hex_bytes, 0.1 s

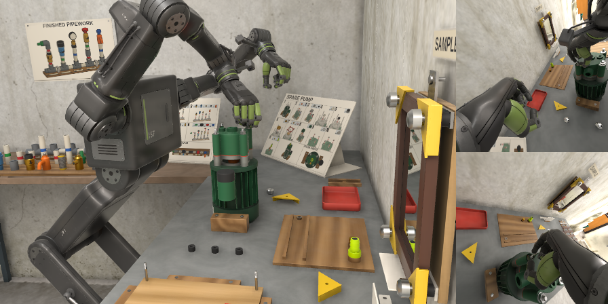R 43 230 1137, 0 100 0, 58 0 -82, 7, tips 17 31 106, 18 63 108, 7 43 73, -10 40 65, -21 39 59. L 144 150 1369, -9 97 -24, -57 15 81, 8, tips 18 -30 106, 18 -64 108, 6 -44 74, -10 -40 66, -22 -39 60. Base. Camera 487, -1 25 97, 100 5 0

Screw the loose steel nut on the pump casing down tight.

8008008007EC80F6C7EB4800800800800800800800800800800800800800800800800800800800800800E8E800800800800800800800800800800800800800800800800800800
